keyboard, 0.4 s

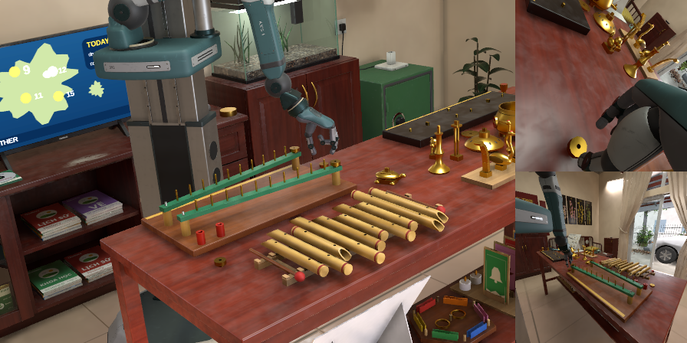R 122 716 1994, 0 100 0, 98 0 -20, 23, tips 15 20 124, 15 73 125, 6 43 74. Base. Camera 1551, -4 36 93, 100 10 0

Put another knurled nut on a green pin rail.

> f5
